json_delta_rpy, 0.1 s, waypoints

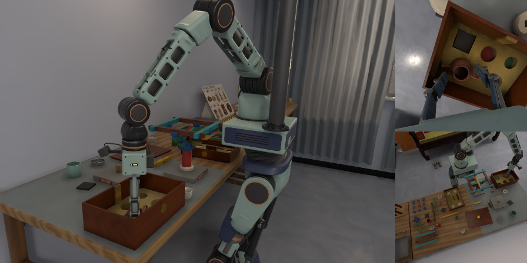R 211 513 863, 2 1 -100, 62 -78 0, 81. Base. Camera -245 1054 1273, 43 -87 -25, -89 -45 3

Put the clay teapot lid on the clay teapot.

{"arm": {"position": {"x": 1.0, "y": -2.1, "z": 37.3}, "rotation": {"roll": -0.3, "pitch": 0.7, "yaw": -0.5}}, "base": {"forward": 0.3, "left": -0.5, "turn_left": 0.0}}
